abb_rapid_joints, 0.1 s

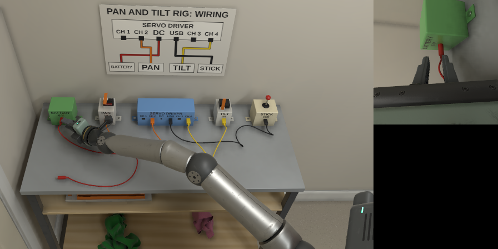R joints 2 65 16 48 40 -12 25, 961 54 64, 97 1 -25, -24 -22 -95, 22. Torso joints 342. Camera 88 599 1154, 36 -57 -74, -80 -60 7
MoveAbsJ [2.0,65.4,16.0,47.6,40.3,-12.1,24.6], vmax, fine, tool0;
g_MoveTo 22.1;
Set_torso [342.3];

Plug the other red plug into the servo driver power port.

MoveAbsJ [1.8,60.8,13.1,50.6,39.8,-2.1,21.6], vmax, fine, tool0;
